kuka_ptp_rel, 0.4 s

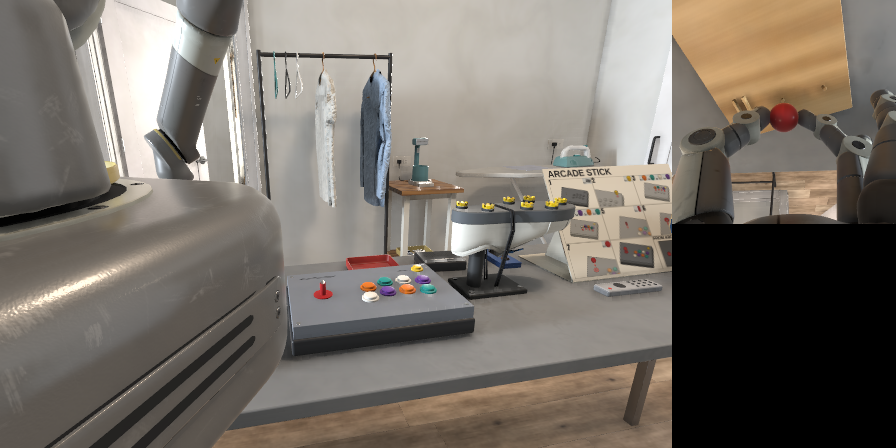R joints -15 62 35 88 -60 52 -62, 529 384 71, 0 0 -100, -46 89 0, 28, tips 0 -27 175, 30 102 173, 0 25 178, -30 102 173. Torso joints 851. Base. Camera 10 -178 377, 89 37 -27, 38 -93 -2

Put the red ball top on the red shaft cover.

PTP_REL {A1 0.20, A2 -0.17, A3 0.20, A4 0.14, A5 -0.10, A6 0.17, A7 -0.05}
GRIP(13.5)
SET_index({index_x 0.0, index_y -4.5, index_z 1.4})
